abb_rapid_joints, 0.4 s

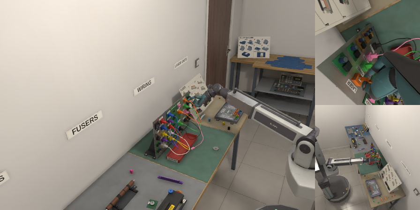R joints 29 100 178 42 -60 128, 821 -271 1119, 96 26 7, 6 2 -100, 0, tips 13 42 121, 16 62 122, 7 33 70, -8 29 64, -17 31 56. Torso joints 601. Base. Camera 397 1299 1964, 35 -81 -47, -93 -37 -6
MoveAbsJ [28.8,100.1,178.2,42.1,-60.3,127.9], vmax, fine, tool0;
g_MoveTo 0.0;
Set_thumb [13.1,41.9,120.7];
Set_index [15.8,61.8,122.1];
Set_middle [6.7,32.6,69.8];
Set_ring [-7.5,29.1,63.7];
Set_little [-17.3,30.6,56.5];
Set_torso [601.4];
Set_base [0.0,0.0,0.0];

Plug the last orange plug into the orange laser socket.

MoveAbsJ [29.0,99.8,177.8,43.4,-59.9,128.1], vmax, fine, tool0;
Set_thumb [16.4,55.9,114.6];
Set_index [18.2,44.9,117.1];
Set_middle [6.7,32.5,69.7];
Set_ring [-7.9,29.4,63.3];
Set_little [-16.8,30.7,56.9];
